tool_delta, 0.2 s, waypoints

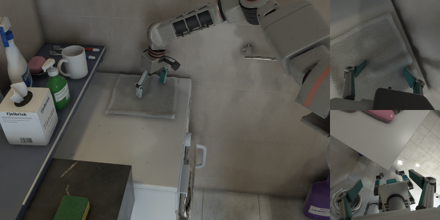R 864 697 714, 0 100 0, 61 0 -79, 144. L -63 828 1135, -15 98 14, 69 0 73, 120. Camera 1596, -1 64 77, 100 1 0

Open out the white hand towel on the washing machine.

R500500500 L505510474500500502490
